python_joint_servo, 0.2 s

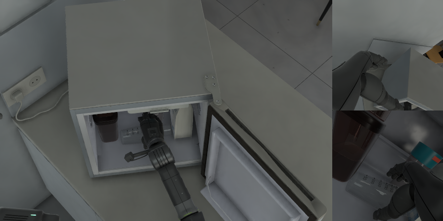R joints 34 41 -31 96 38 -43 21, 599 -232 116, 38 20 -90, 89 19 41, 86, tips 15 -4 124, 21 97 125, 4 98 125, -12 98 122, -28 100 105. L joints 137 47 -67 107 -88 94 -46, 376 129 656, 47 -75 -46, -76 -61 21, 96, tips 15 12 123, 21 -106 124, 4 -106 125, -13 -107 122, -28 -104 102. Torso joints 322. Camera -353 -363 1852, 52 3 -86, 4 -100 -1
right.servo_j([0.585, 0.718, -0.537, 1.681, 0.664, -0.757, 0.370])
right.gripper.move(0.086)
right.move_thumb(0.015, -0.004, 0.124)
right.move_index(0.021, 0.097, 0.125)
right.move_middle(0.004, 0.098, 0.125)
right.move_ring(-0.012, 0.098, 0.122)
right.move_little(-0.028, 0.100, 0.105)
left.servo_j([2.393, 0.823, -1.165, 1.875, -1.533, 1.640, -0.806])
left.gripper.move(0.096)
left.move_thumb(0.015, 0.012, 0.123)
left.move_index(0.021, -0.106, 0.124)
left.move_middle(0.004, -0.106, 0.125)
left.move_ring(-0.013, -0.107, 0.122)
left.move_little(-0.028, -0.104, 0.102)
torso.move(0.322)

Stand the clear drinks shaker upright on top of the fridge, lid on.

right.servo_j([0.578, 0.677, -0.556, 1.613, 0.638, -0.703, 0.349])
right.gripper.move(0.084)
right.move_index(0.021, 0.095, 0.126)
right.move_little(-0.028, 0.098, 0.106)
